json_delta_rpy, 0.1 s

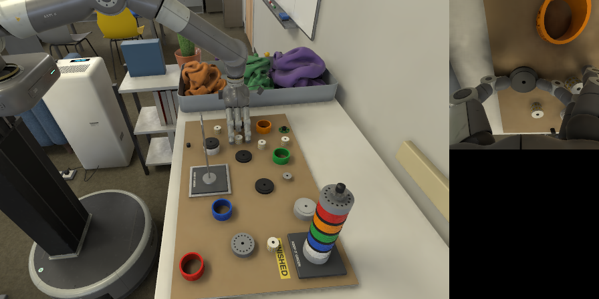R 773 59 20, 0 -4 -100, -4 -100 4, 48, tips 0 -38 160, 30 114 165, 0 33 161, -30 117 163. Base. Camera 674 -765 626, 4 75 -67, 99 -10 -5

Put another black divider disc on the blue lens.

{"arm": {"grip": 0.22}}
